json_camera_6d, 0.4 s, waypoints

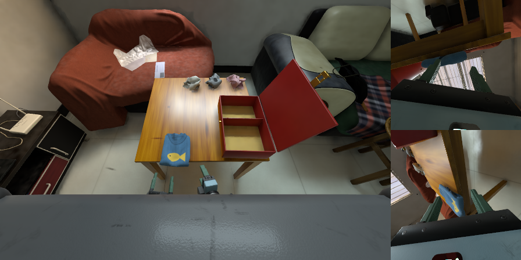R 32 207 606, -24 -40 89, 0 91 41, 69. L -151 228 623, 1 -72 69, -88 -34 -34, 70. Base. Head 0 58. Camera 1217, 0 -53 -85
{"right": {"position": [0.032, 0.207, 0.606], "rotation": [0.971, -0.096, 0.218, -0.002, 0.913, 0.409], "gripper": 0.069}, "left": {"position": [-0.151, 0.228, 0.623], "rotation": [-0.476, 0.603, 0.640, -0.879, -0.337, -0.336], "gripper": 0.070}, "base": [0.000, 0.000, 0.000], "head": [-0.001, 1.014]}

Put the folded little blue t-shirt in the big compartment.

{"right": {"position": [-0.001, 0.219, 0.626], "rotation": [0.971, -0.148, 0.186, -0.002, 0.779, 0.627], "gripper": 0.069}, "left": {"position": [-0.170, 0.230, 0.632], "rotation": [-0.807, 0.339, 0.485, -0.588, -0.544, -0.599], "gripper": 0.070}, "base": [0.000, 0.000, 0.000], "head": [0.000, 1.014]}
